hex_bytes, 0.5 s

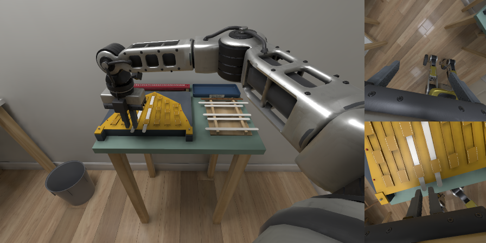R -166 349 388, 0 100 -1, 100 0 -8, 15. L -382 96 25, 0 100 0, 85 0 52, 110. Base. Head -31 41. Camera 416, 0 66 75, 100 0 0

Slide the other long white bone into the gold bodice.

A22A4379C816806BEDD66800800800800800800000800800800800800
